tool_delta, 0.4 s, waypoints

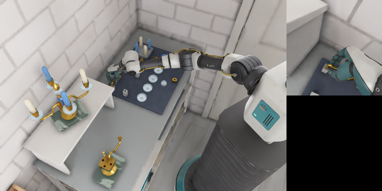R -193 1194 950, -10 97 -23, -90 1 43, 15, tips 15 32 125, 24 62 126, 7 63 125, -10 41 66, -22 39 59. Base. Camera 1272, -1 82 58, 100 1 0

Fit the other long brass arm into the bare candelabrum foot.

R500501500500500500485t500508500i500492500m500492501r500500500l501500500 B500500500
